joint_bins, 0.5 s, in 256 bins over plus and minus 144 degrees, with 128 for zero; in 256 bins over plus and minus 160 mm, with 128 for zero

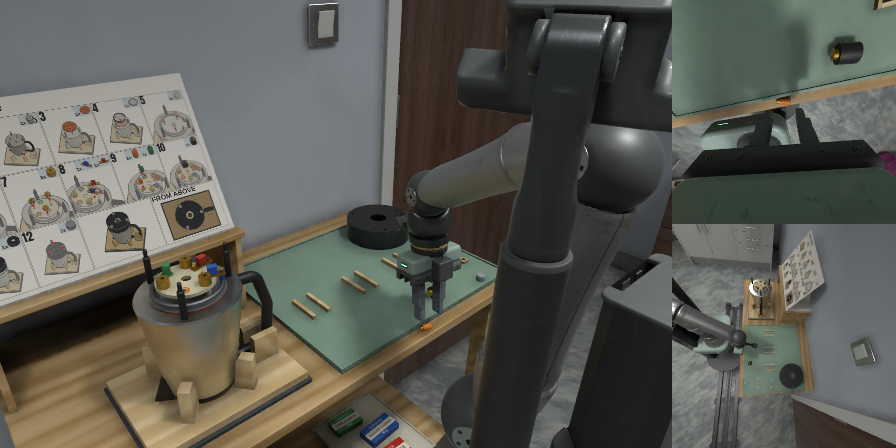R joints -18 -15 -40 135 -13 64 -9, 263 -134 50, -11 2 -99, -11 -99 -1, 33. Torso joints 309. Base. Camera -242 484 620, 70 -56 -45, -62 -78 0

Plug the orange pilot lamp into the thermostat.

128 129 128 129 128 127 128 76 128 128 128 128
